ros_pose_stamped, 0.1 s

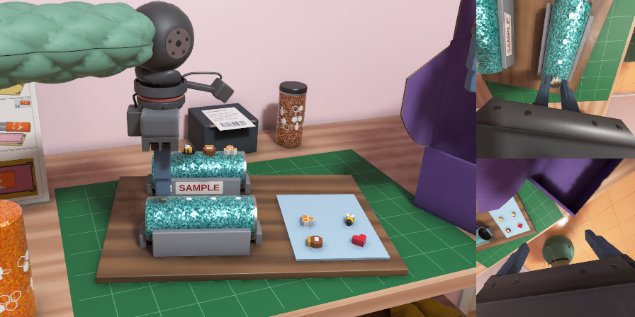R 730 -122 1073, 0 0 -100, 0 -100 0, 110. L 714 353 912, 0 0 -100, -100 -10 0, 21. Camera 29 249 1276, 90 0 -43, 1 -100 4
right_pose: {position: {x: 0.7297, y: -0.1216, z: 1.0732}, orientation: {x: 1.000, y: 0.000, z: -0.001, w: 0.001}}
right_gripper: {position: 0.1100}
left_pose: {position: {x: 0.7140, y: 0.3527, z: 0.9116}, orientation: {x: 0.741, y: -0.672, z: -0.001, w: 0.001}}
left_gripper: {position: 0.0205}

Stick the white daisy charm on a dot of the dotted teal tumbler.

right_pose: {position: {x: 0.7297, y: -0.1216, z: 1.0733}, orientation: {x: 1.000, y: 0.000, z: -0.001, w: 0.001}}
left_pose: {position: {x: 0.7140, y: 0.3533, z: 0.9088}, orientation: {x: 0.741, y: -0.672, z: -0.001, w: 0.000}}
left_gripper: {position: 0.0003}
